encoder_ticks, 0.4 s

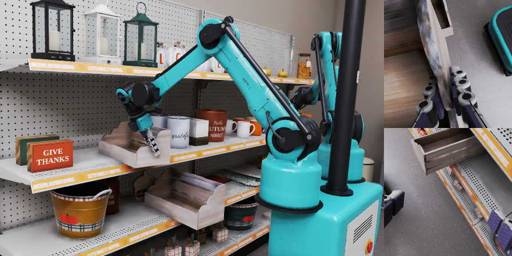R joints 52 36 128 38 96 -98, 484 -510 853, 41 46 -79, 74 -67 0, 116. L joints 4 44 122 27 96 78, 633 102 823, -8 -46 -88, -99 17 0, 9. Torso joints 23. Camera -352 1003 1103, 66 -74 -14, -75 -67 4
2644,2456,3502,2478,3144,930,116,2092,2546,3439,2357,3141,2935,9,23

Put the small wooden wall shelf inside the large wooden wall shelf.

2644,2456,3502,2478,3144,929,116,2092,2523,3409,2358,3140,2933,0,24
